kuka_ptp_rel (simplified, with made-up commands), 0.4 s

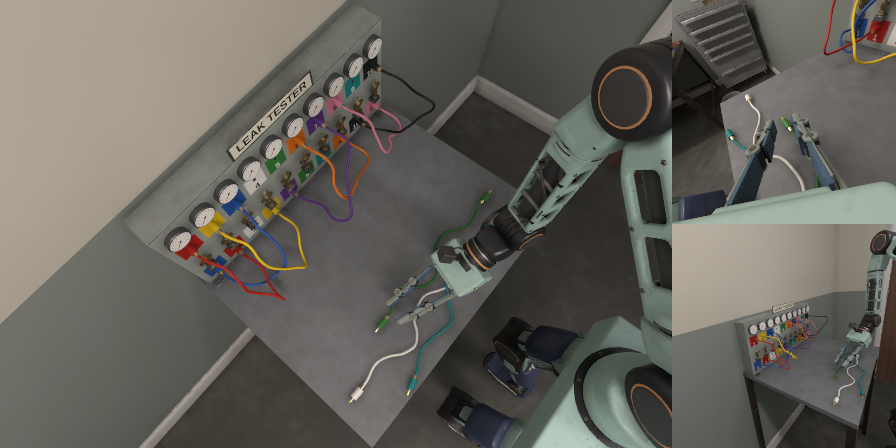R joints 35 52 7 134 -97 -50 -6, 377 77 68, 29 78 -55, 94 -34 0, 29. Torso joints 406. Base. Camera 319 224 938, 30 -21 -93, -75 -65 -10

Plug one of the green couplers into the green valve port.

PTP_REL {A1 -7.61, A2 3.79, A3 -1.37, A4 -12.10, A5 -15.52, A6 -2.88, A7 10.91}
